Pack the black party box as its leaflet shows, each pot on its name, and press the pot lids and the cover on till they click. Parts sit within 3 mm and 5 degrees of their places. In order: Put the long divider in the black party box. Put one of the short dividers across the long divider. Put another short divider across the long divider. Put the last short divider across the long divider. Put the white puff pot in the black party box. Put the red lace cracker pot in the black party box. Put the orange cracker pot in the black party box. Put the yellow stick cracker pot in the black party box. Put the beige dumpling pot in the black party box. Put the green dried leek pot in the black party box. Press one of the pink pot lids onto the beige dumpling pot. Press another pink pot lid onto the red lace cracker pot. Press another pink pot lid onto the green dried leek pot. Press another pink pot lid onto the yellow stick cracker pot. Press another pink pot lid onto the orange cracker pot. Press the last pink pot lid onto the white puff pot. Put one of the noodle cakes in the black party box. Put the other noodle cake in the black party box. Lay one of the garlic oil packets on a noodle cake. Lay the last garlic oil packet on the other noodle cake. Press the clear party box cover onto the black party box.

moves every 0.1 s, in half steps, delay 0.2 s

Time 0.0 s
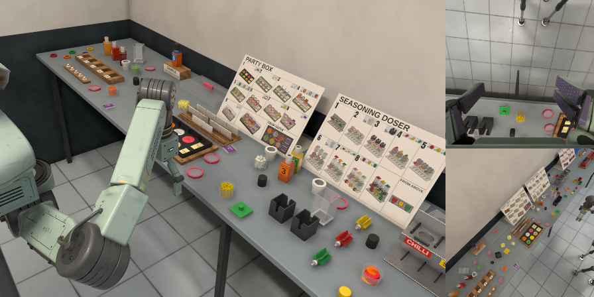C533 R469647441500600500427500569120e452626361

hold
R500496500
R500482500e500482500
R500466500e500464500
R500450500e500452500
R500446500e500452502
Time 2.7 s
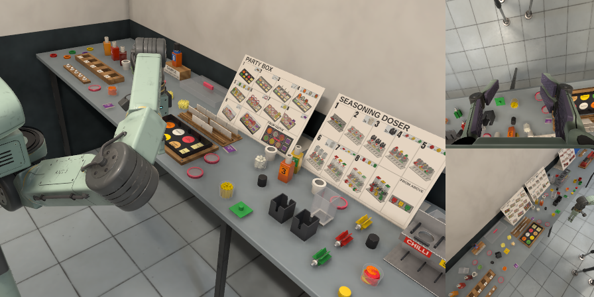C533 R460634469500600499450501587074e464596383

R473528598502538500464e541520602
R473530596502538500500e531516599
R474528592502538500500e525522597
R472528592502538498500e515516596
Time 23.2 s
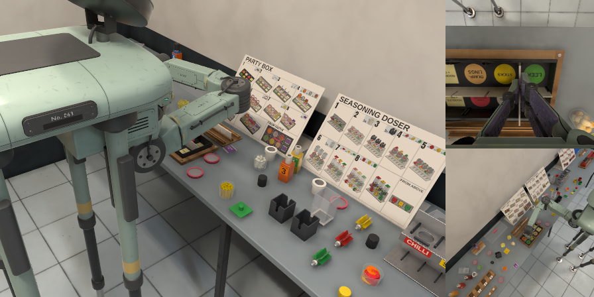C533 R449686582500600500434500575002e518622523

R500510500
R500510500
hold
hold
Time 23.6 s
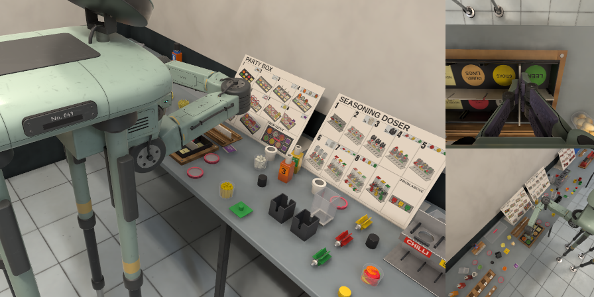C533 R449688582500600500434500575002e518623523

R500502500500500500510
R500502500500500500508
hold
hold
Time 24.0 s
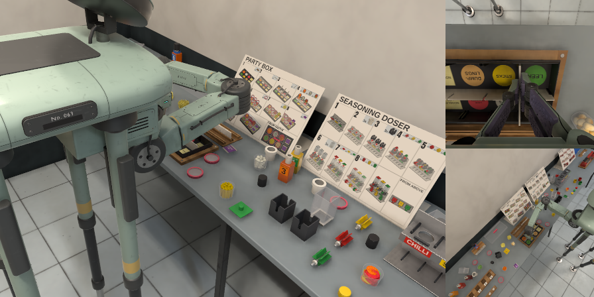C533 R449688582500600500434500575004e518623523

hold
hold
R500476500
R502454500500502500500
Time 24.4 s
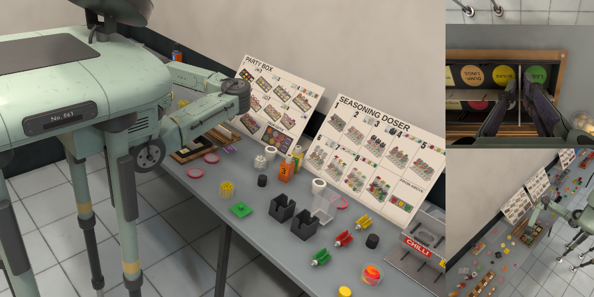C533 R449688582500600500434500575014e518624523

R509442511500512500500
R516448520500524500506
R523462530500532500500
R529480535500536500500
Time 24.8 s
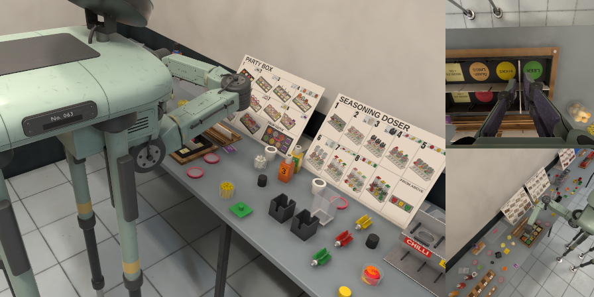C533 R450679583500600500438500579014e518620523

R531492537500538500500
R527496535500538500500
R525500532500538500500
R523500530500538500500
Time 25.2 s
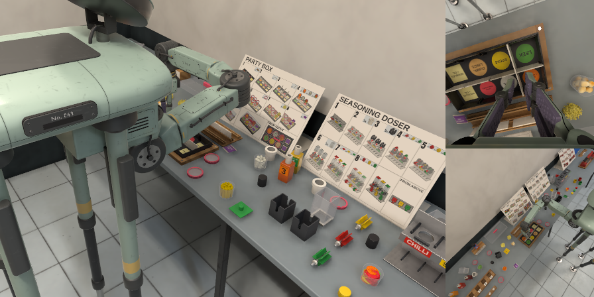C533 R456675590500600500461500592020e517617523

R525500530500540500500
R525500530500538500500
R525500530502538498500
R524502528502538498500
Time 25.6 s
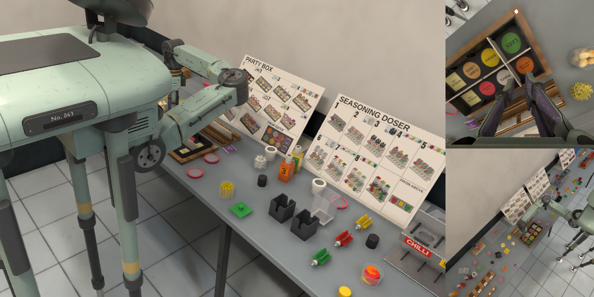C533 R461675597500600500488500599020e515616524

R522500528502538500500
R524500528500540500500
R524500528500538500500
R525502530500538500500
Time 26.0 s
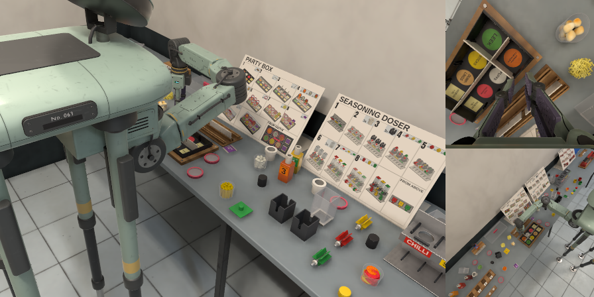C533 R466675603500600500516500599020e514616525

R525500530500538500500
R525500532500540498500
R525500532502538498500
R527502535502538500500
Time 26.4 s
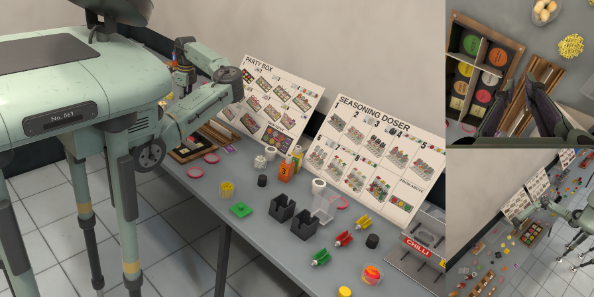C533 R471675609499600499543501590020e512616528

R529502535502536500500
R529502535500534500500
R523500530500528498500
R520500524500520498500
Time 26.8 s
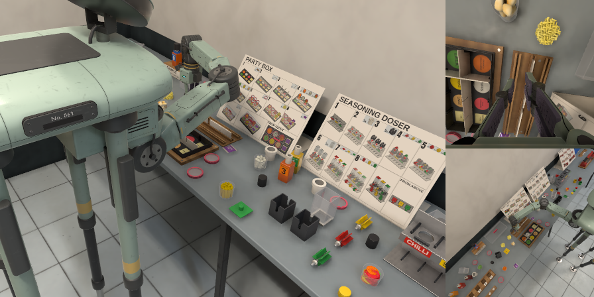C533 R477675616500600500565500576020e509617531

R513500515502512500500
R507500509502506500500
hold
hold
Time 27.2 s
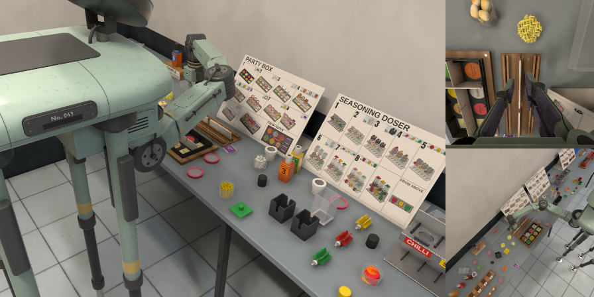C533 R480675620500600500575500566020e505617533

hold
R502518500
R500538500
R500550500
R500546500
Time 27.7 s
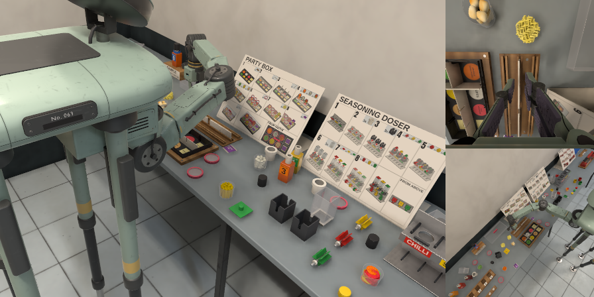C533 R481676621500600501575499566020e505618534

R500538500
R500528500
R500514500
hold
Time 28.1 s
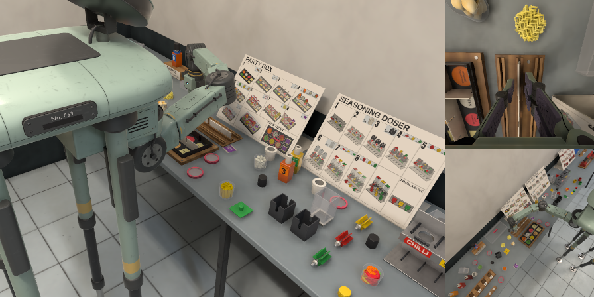C533 R481686621500600500575500566020e506622534

R500500500
hold
R500500500500500500480
hold
hold
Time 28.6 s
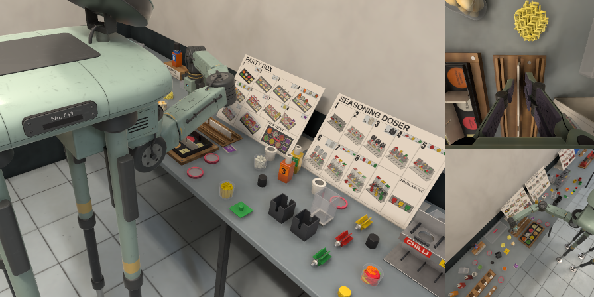C533 R481688621500600500575500566020e506623534

hold
hold
hold
hold
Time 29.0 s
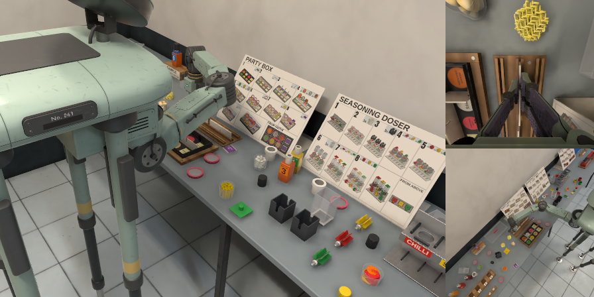C533 R481688621500600500575500566002e506623534

hold
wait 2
R500478500
R500452500
R499426494500498500500
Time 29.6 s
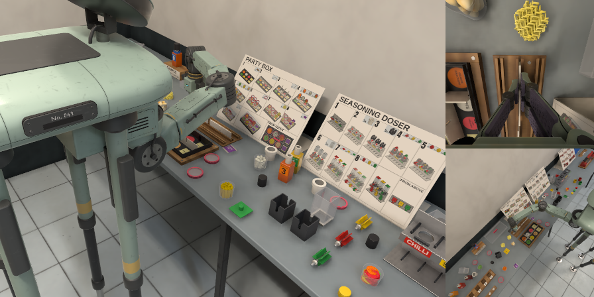C533 R481688621500600500575500566002e506623534

R497418486498494500500
R495434463498482500500
R493458445498470500500
R492480435500462500500
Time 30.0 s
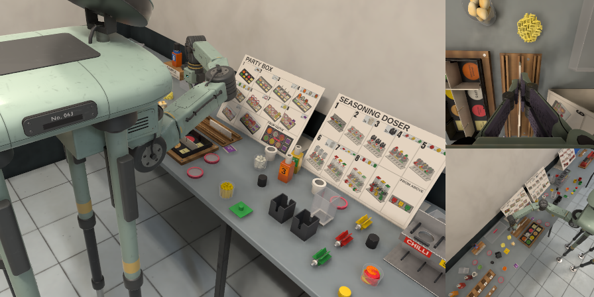C533 R480675620500600500574500567002e506617533

R491490439498462502500
R491496441498462502500
R491498443498462500500
R493500447498462500500
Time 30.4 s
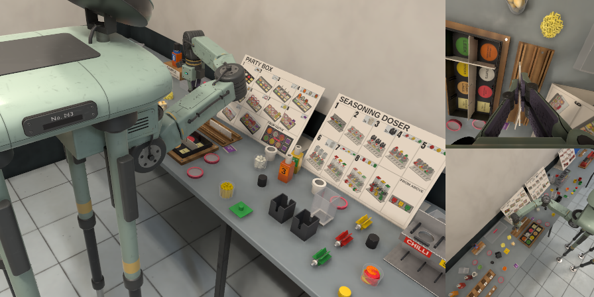C533 R479669608500600501556499583002e514612524

R493500449498462500500
R494500451498464502500
R494498451500462500500
R494498453500462500500
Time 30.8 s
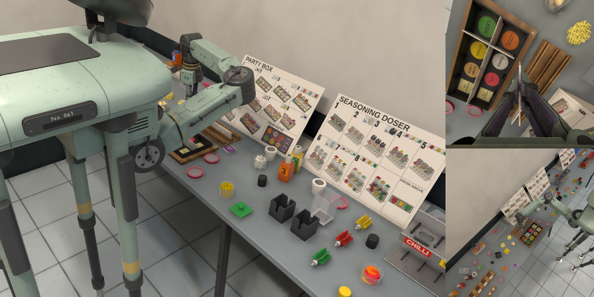C533 R477668596500600500531499595002e520612517

R492500451498462500500
R492500451498464502500
R494500451498464500500
R494500453498464500500
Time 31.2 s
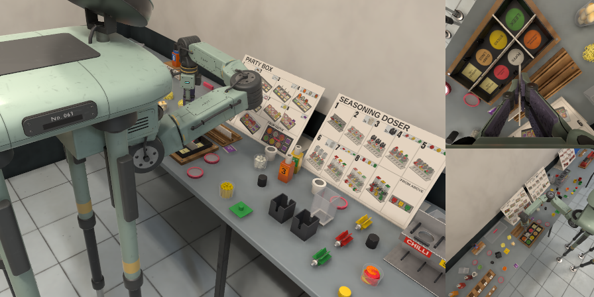C533 R476668586500600501504499600002e525612510

R492500453498462500500
R493504449500462500500
R493504445500462502500
R493506445498464502500
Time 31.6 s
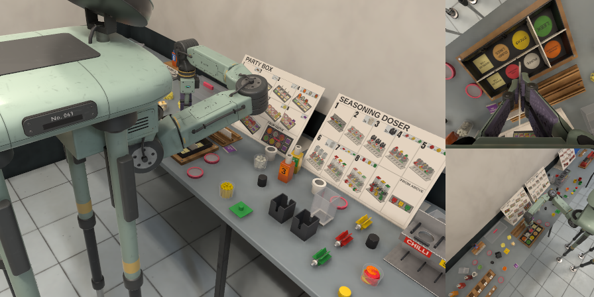C533 R475668576501600500478500597002e529613504

R493510445498464500500
R491518445498464500500
R493524447500468500500
R495528461500476500500
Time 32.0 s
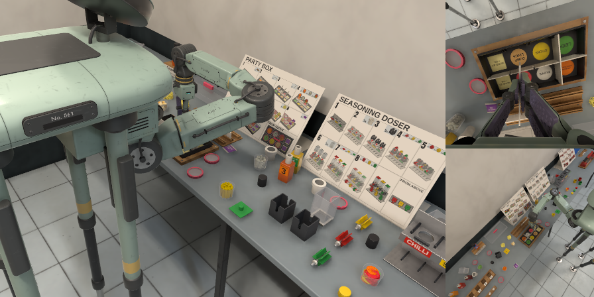C533 R473669565500600500452500588002e533615497

R496526478498482500500
R497522488498488500500
R500512496500494500500
R500506498
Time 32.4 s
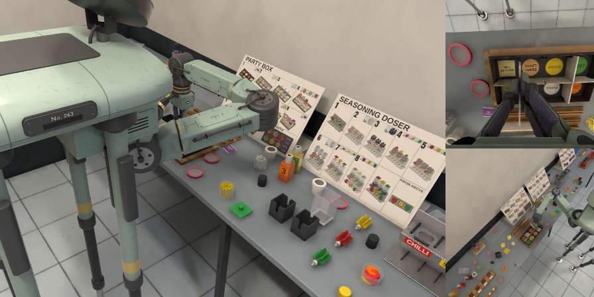C533 R472675556500600500436500577002e536619492

hold
R500500500
hold
R500500500
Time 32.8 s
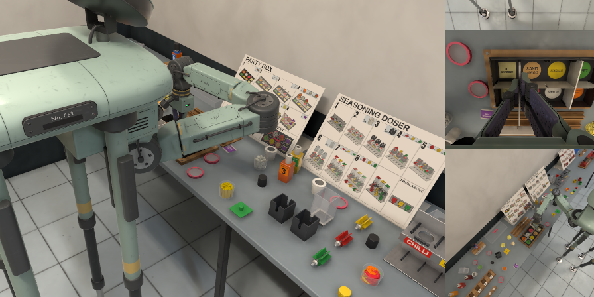C533 R472677556500600500434500575002e536620492

R500504500
R500508500
R500512500
R500512500
R500512500
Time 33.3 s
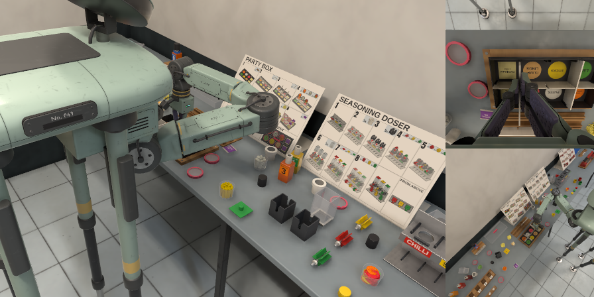C533 R472678556500600500434500576002e536620492

R500510500500498500500
R500510500
R500512500
R500512500
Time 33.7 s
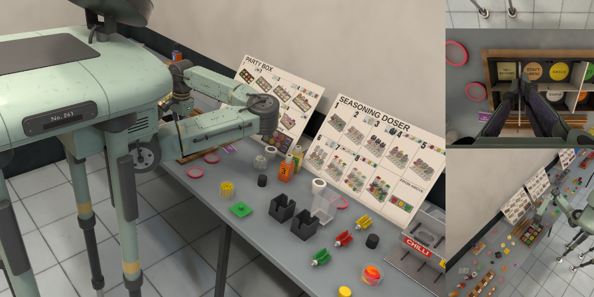C533 R472680556500600500434500575002e536621492

R500512500
R500510500
R500510500
R500510500
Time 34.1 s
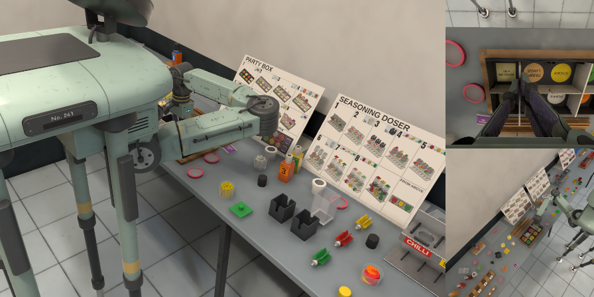C533 R472683556500600500434500575002e536623492

R500512500
R500512500
R500512500
R500510500
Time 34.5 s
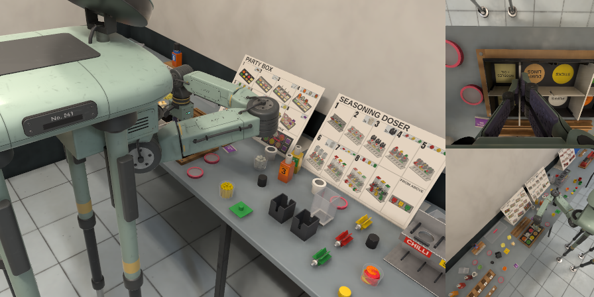C533 R472685556500600500434500575002e537624493

R500510500
R500510500
R500512500
hold
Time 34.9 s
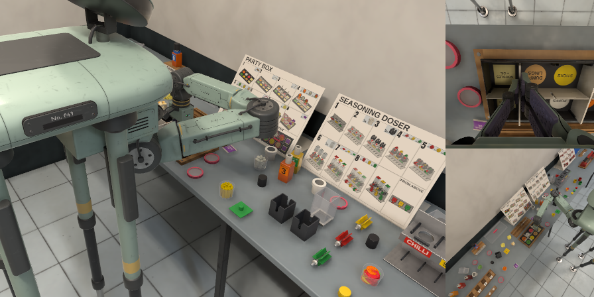C533 R472687556500600500434500575002e537625493

hold
R500500500
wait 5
R500500500500500500510
R500500500500500500508
hold
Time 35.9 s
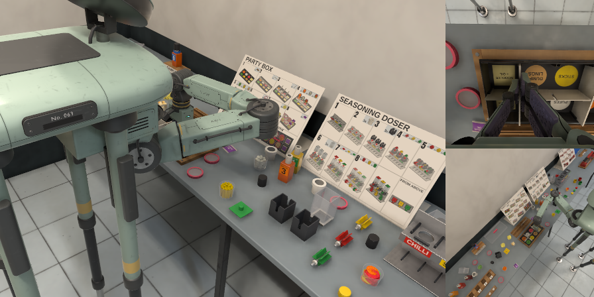C533 R472688556500600500434500575002e537625493

hold
hold
hold
R498496500
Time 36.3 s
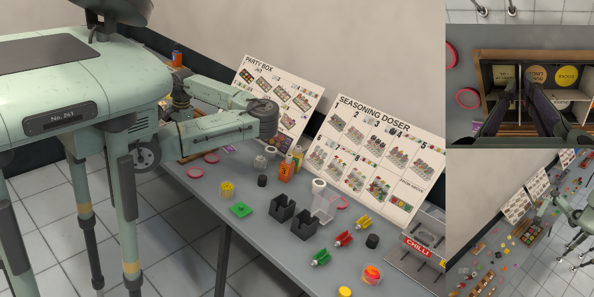C533 R472688556500600500434500575014e537625493

R498476500
R502456502500502500500
R511446511500512500500
R520450520500522500506
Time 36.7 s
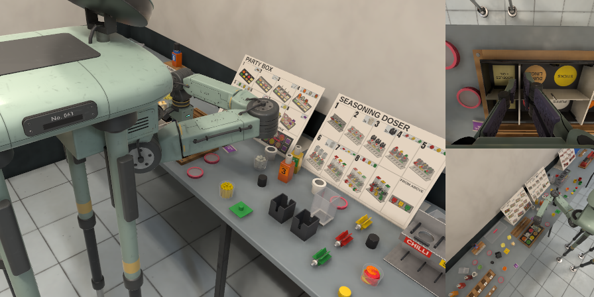C533 R471686555500600500434500575014e537624493

R526464528500532500500
R529480533500538500500
R529492533500538500500
R531496533500538500500
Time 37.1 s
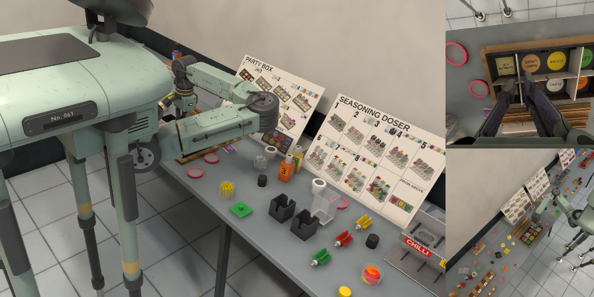C533 R475676559500600500445500584018e536619492

R527498531500538500500
R527500531500538500500
R526500528500540500500
R526500528500540500500
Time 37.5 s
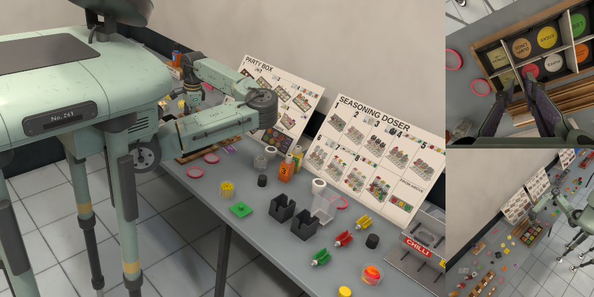C533 R481675566500600500470500596020e535617494

R526500528502538498500
R526500528502538498500
R526502526500538500500
R524502526500538500500
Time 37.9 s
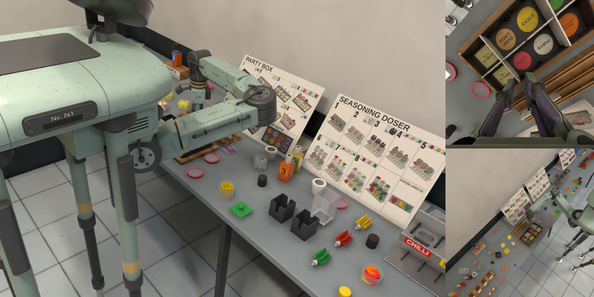C533 R486675572500600500498500600020e534616495

R524500526500538500500
R526500526500538500500
R526500528500538498500
R527500531502540498500
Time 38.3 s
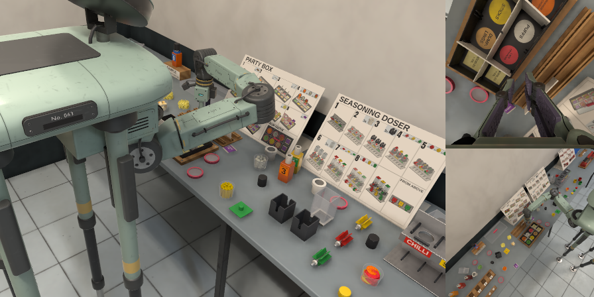C533 R492675578500600500526500596020e533615497

R527500531502540500500
R531502531500540500500
R531502535500536500500
R531500535500534498500
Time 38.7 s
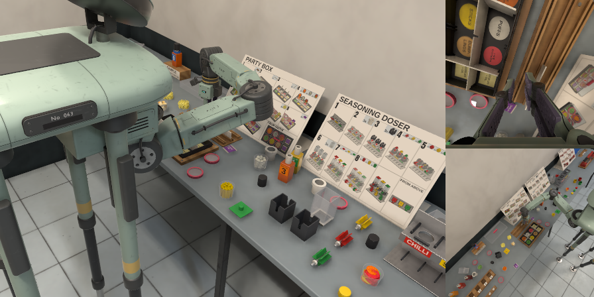C533 R497675584500600500552500585020e532615500

R526500528502528498500
R520500522502520500500
R513500513500512500500
R507500509500506500500
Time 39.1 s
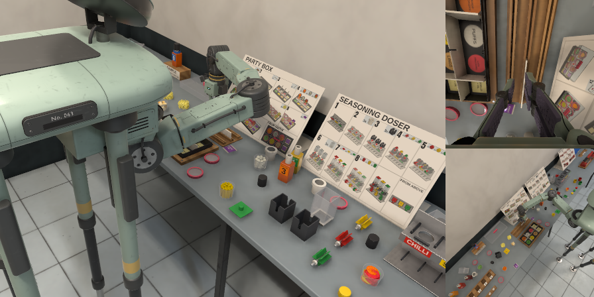C533 R503675591500600500571500570020e530615504

hold
hold
hold
R500518500
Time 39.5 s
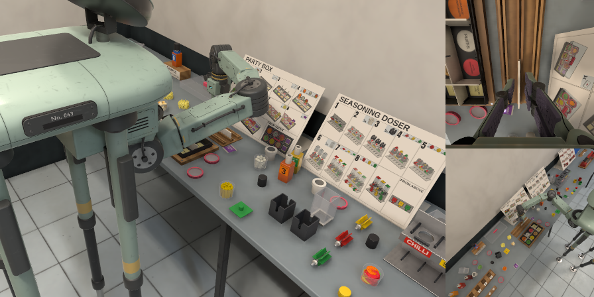C533 R505675593500600500575500566020e529615505

R500536500
R500548500
R500546500
R500540500
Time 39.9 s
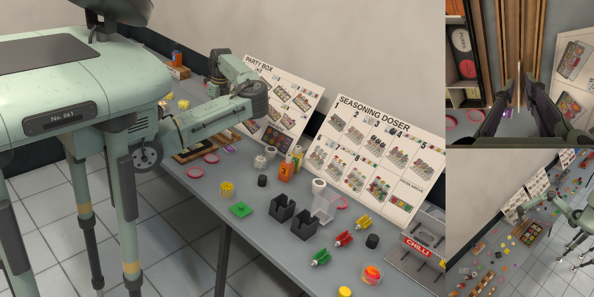C533 R505680593500600500575500566020e529617505

R500528500
hold
R500504500
R500500500
